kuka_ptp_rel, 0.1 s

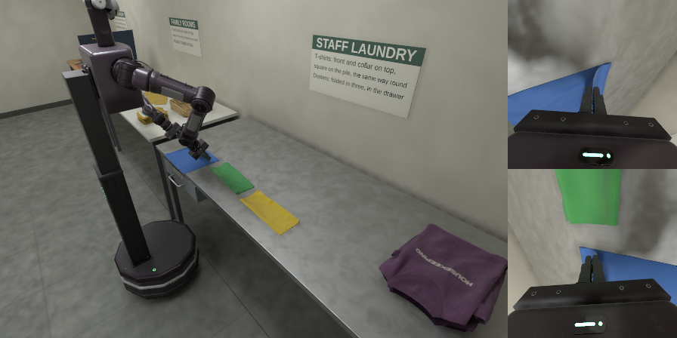R joints 66 36 -137 104 5 -54 32, 401 -136 847, 57 7 -82, -82 1 -57, 2. L joints 46 57 -116 106 16 -26 1, 381 146 857, 53 -37 -76, 82 -1 57, 2. Torso joints 901. Base. Camera -225 -1499 1693, 48 69 -54, 81 -59 -4

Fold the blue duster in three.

R: PTP_REL {A1 -1.03, A2 -1.34, A3 -2.24, A4 -1.08, A5 5.74, A6 -0.89, A7 -2.39}
R: GRIP(4.0)
L: PTP_REL {A1 -1.56, A2 -0.90, A3 -0.73, A4 -1.42, A5 3.48, A6 0.70, A7 -1.72}
L: GRIP(3.9)
